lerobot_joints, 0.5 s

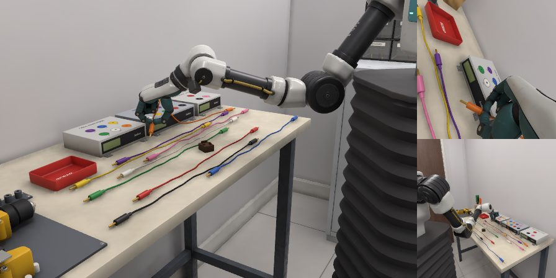R joints 29 0 79 -13 -59 -2, 634 -275 58, 19 -24 -95, 98 0 20, 0, tips 18 34 107, 20 50 108, 6 45 63, -10 42 56, -22 42 51. Torso joints 362. Base. Camera 599 807 390, -11 -94 -33, -99 12 -1
{"j1.pos": 29.4, "j2.pos": 0.0, "j3.pos": 79.4, "j4.pos": -12.9, "j5.pos": -58.6, "j6.pos": -1.7, "grip.pos": 0, "thumb_x.pos": 18.4, "thumb_y.pos": 33.8, "thumb_z.pos": 107.2, "index_x.pos": 19.6, "index_y.pos": 49.8, "index_z.pos": 108.3, "middle_x.pos": 6.3, "middle_y.pos": 44.7, "middle_z.pos": 62.7, "ring_x.pos": -10.4, "ring_y.pos": 42.4, "ring_z.pos": 56.1, "little_x.pos": -22.1, "little_y.pos": 42.0, "little_z.pos": 51.0, "t1.pos": 362.1, "forward.pos": 0.0, "left.pos": 0.0, "turn_left.pos": 0.0}

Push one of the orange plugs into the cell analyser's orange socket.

{"j1.pos": 24.3, "j2.pos": 4.6, "j3.pos": 83.3, "j4.pos": 3.3, "j5.pos": -60.8, "j6.pos": 12.6, "grip.pos": 0, "thumb_x.pos": 18.6, "thumb_y.pos": 41.1, "thumb_z.pos": 102.7, "index_x.pos": 21.3, "index_y.pos": 40.5, "index_z.pos": 101.7, "middle_x.pos": 6.3, "middle_y.pos": 44.7, "middle_z.pos": 62.6, "ring_x.pos": -10.6, "ring_y.pos": 42.6, "ring_z.pos": 55.9, "little_x.pos": -21.6, "little_y.pos": 41.7, "little_z.pos": 51.1, "t1.pos": 362.1, "forward.pos": 0.0, "left.pos": 0.0, "turn_left.pos": 0.0}
